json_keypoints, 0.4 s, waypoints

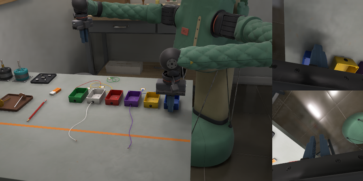R 703 -313 145, 0 0 -100, -98 -18 0, 12. L 723 400 17, 0 0 -100, 64 -77 0, 0. Camera 1377 1035 569, -54 -71 -46, -78 62 -4
{"right": {"points": [702.5, -313.6, 265.2, 718.7, -310.3, 145.3, 687.3, -316.1, 145.2]}, "left": {"points": [723.3, 400.4, 136.6, 729.2, 392.6, 16.5, 716.4, 408.0, 16.6]}}

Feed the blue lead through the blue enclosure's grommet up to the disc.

{"right": {"points": [702.8, -313.5, 265.0, 719.0, -310.2, 145.1, 687.5, -316.1, 145.0]}, "left": {"points": [778.4, 445.6, 144.6, 784.4, 437.9, 24.5, 771.6, 453.3, 24.6]}}
